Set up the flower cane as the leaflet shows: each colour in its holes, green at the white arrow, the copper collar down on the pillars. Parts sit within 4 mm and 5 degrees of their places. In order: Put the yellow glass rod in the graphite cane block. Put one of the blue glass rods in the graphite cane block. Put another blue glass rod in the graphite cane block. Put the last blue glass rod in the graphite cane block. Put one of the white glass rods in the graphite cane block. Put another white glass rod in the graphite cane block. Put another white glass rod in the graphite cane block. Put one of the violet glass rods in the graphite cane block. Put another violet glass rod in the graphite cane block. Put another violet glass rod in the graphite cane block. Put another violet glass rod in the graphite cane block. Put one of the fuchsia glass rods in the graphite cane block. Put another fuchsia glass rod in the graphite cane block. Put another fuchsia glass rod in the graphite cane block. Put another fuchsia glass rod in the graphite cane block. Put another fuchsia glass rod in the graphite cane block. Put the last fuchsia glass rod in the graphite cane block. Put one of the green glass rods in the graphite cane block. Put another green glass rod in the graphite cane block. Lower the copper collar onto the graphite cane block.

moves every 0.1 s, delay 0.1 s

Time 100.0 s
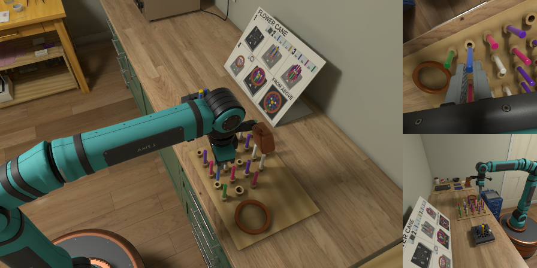C550 R515673371500600500476500597011

R492460537
R490475551
R489489559
R488497561
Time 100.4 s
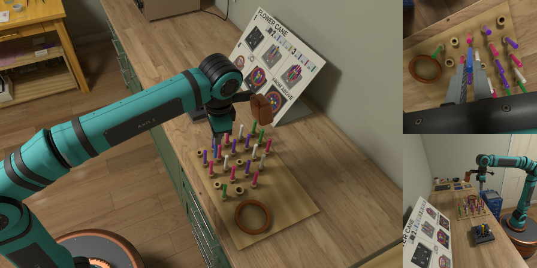C550 R513660384501600500476500597011

R487501561
R487501561
R488501561
R488502562
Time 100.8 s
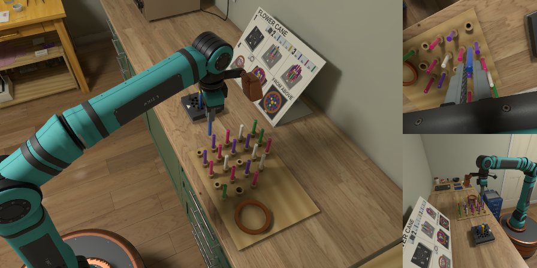C550 R509660404501600500476501597011

R488502562
R488502561
R488501561
R488501560
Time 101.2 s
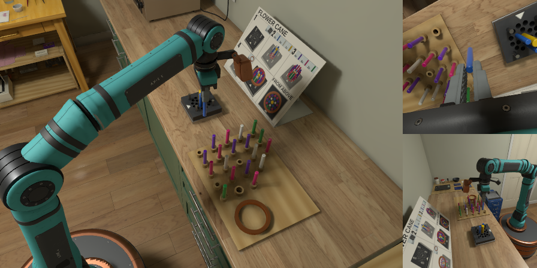C550 R505661429500600500476501597011

R488501561
R488501560
R489501558
R490501550
